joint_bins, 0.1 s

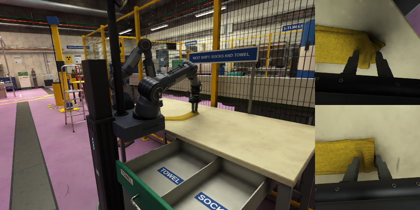R joints -8 77 13 48 -34 68 115, 619 -49 849, -7 -1 -100, 100 7 -7, 33. L joints -39 50 -21 132 -6 6 70, 312 79 849, 4 -5 -100, -65 76 -7, 34. Torso joints 568. Base. Camera -467 -935 1249, 60 77 -24, 78 -62 -5

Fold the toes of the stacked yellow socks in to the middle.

127 136 128 110 129 136 122 114 130 125 126 135 126 124 126 114 128 128 128 128
